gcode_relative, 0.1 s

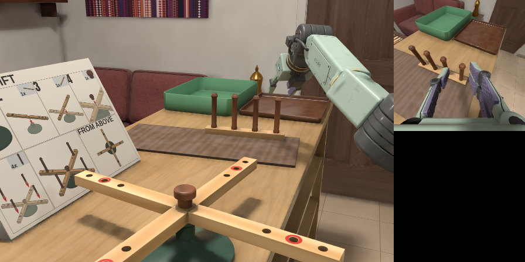R 674 -36 176, 56 -57 -60, -71 -71 1, 44. Base. Camera 172 966 400, 60 -74 -31, -78 -63 0

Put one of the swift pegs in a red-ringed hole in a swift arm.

G91 G1 X1.8 Y-3.5 Z-4.3 A0.0 B-0.3 C-0.3 S43.8
